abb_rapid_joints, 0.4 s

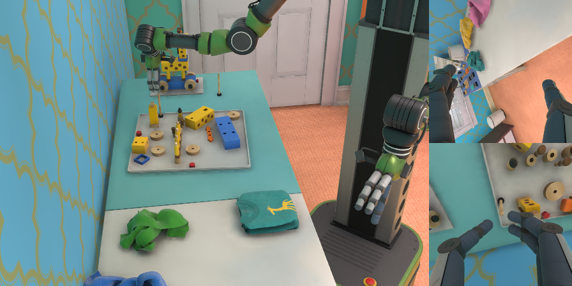R joints 64 30 63 -39 -89 -96, 272 -764 141, 1 1 -100, 85 52 1, 22, tips 0 -20 146, 12 19 147, -12 19 146. L joints 0 6 112 0 -109 0, 600 221 247, 75 0 -66, -66 0 -75, 126, tips 0 75 145, 12 -74 147, -12 -74 147. Torso joints 692. Base. Camera 1478 479 1029, -65 -52 -56, -61 79 -4
T_ROB_R: MoveAbsJ [63.8,30.0,62.7,-39.3,-88.7,-96.0], vmax, fine, tool0;
T_ROB_R: g_MoveTo 22.1;
T_ROB_R: Set_thumb [0.0,-20.3,145.7];
T_ROB_R: Set_index [11.5,19.2,146.5];
T_ROB_R: Set_middle [-11.5,18.7,146.4];
T_ROB_L: MoveAbsJ [0.2,5.9,111.5,0.1,-108.9,-0.2], vmax, fine, tool0;
T_ROB_L: g_MoveTo 126.1;
T_ROB_L: Set_thumb [0.0,75.2,145.4];
T_ROB_L: Set_index [11.5,-74.1,146.5];
T_ROB_L: Set_middle [-11.5,-74.1,146.5];
Set_torso [691.7];
Set_base [0.0,0.0,0.0];

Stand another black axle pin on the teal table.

T_ROB_R: MoveAbsJ [63.9,30.1,62.3,-39.2,-88.1,-95.6], vmax, fine, tool0;
T_ROB_R: g_MoveTo 22.4;
T_ROB_R: Set_thumb [0.0,-20.9,145.6];
T_ROB_R: Set_index [11.5,19.3,146.4];
T_ROB_R: Set_middle [-11.5,18.5,146.6];
T_ROB_L: MoveAbsJ [0.2,6.0,111.5,0.0,-108.9,-0.2], vmax, fine, tool0;
Set_base [-0.2,-0.1,0.0];
